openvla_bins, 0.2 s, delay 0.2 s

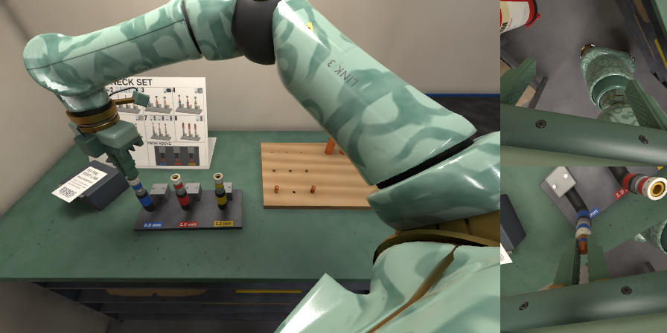R -262 10 441, 0 72 69, 92 27 -27, 11. L -408 185 114, 0 72 69, 77 -45 46, 110. Base. Head -40 44. Camera 511, 0 -72 -69

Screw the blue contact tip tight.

129 128 128 128 68 71 60 128 128 128 128 128 128 255 128 128 128 128 128
